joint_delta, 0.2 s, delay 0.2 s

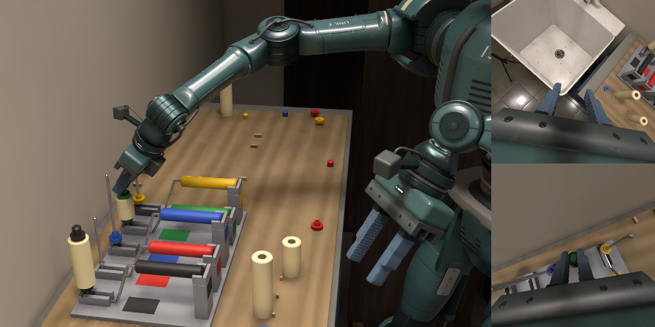R joints 88 21 -108 48 -113 64 78, 702 -287 132, 43 -35 -83, -64 -76 -1, 15. L joints 129 69 -122 122 -103 67 55, 477 299 283, 54 0 -84, 0 -100 0, 44. Torso joints 480. Base. Camera 852 896 807, -29 -83 -48, -94 34 -2

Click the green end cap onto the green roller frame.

R500501502499508505491485 L500499501498502501499500 B500500500
